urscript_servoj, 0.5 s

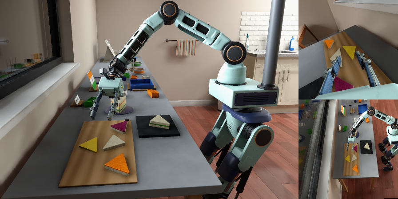R joints 20 55 22 89 -119 -44 -127, 655 174 934, 27 78 -56, 94 -33 -1, 58. Torso joints 379. Base. Camera 617 1177 1270, -15 -95 -27, -99 15 0
servoj([0.3452, 0.9606, 0.3805, 1.5564, -2.0805, -0.7641, -2.2196])
rq_move(147)
set_torso([0.379])
set_base([0.000, 0.000, 0.0000])

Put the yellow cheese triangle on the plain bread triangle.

servoj([0.3417, 1.0041, 0.3904, 1.5396, -2.0498, -0.7237, -2.2552])
